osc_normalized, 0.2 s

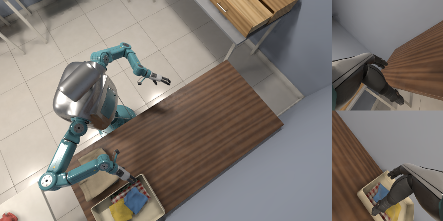R 390 -451 273, 7 -6 -100, 85 -51 9, 96, tips 15 -10 124, 21 104 125, 4 105 126. L 489 244 189, 42 0 -91, -91 2 -42, 96, tips 16 10 124, 21 -104 125, 4 -104 126. Base. Camera 616 -360 1487, -5 29 -96, 99 17 0

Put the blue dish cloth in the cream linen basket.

done
